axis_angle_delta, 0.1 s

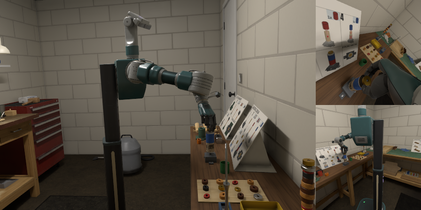R 421 -212 180, 1 1 -100, -2 -100 -1, 26, tips 15 24 125, 24 65 125, 6 66 125, -10 40 66, -21 39 59. Base. Camera -111 -1448 515, 20 97 -14, 98 -21 -5

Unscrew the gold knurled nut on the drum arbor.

position: 0.0 0.0 -0.1; rotation: 0.01 0.00 1.00 10.6; gripper: 0.9; thumb: 0.1 0.9 -0.1; index: -0.1 -0.3 0.0; middle: 0.0 -0.4 0.0; ring: 0.0 0.0 -0.1; little: 0.0 0.0 0.0
base: 0.0 0.0 0.0
